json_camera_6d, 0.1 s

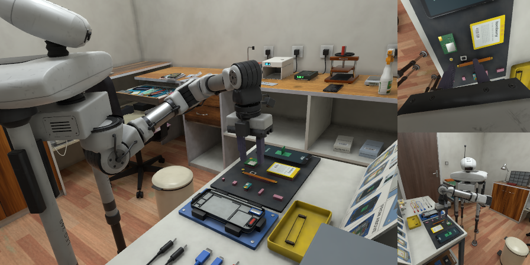R 144 67 749, 13 93 34, 77 12 -63, 42. Base. Camera 419, -9 -92 -38
{"arm": {"position": [0.144, 0.067, 0.749], "rotation": [0.626, -0.343, 0.701, 0.768, 0.116, -0.629], "gripper": 0.042}, "base": [0.000, 0.000, 0.000]}

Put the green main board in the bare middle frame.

{"arm": {"position": [0.154, 0.055, 0.789], "rotation": [0.625, -0.352, 0.697, 0.774, 0.164, -0.611], "gripper": 0.042}, "base": [0.000, 0.000, 0.000]}
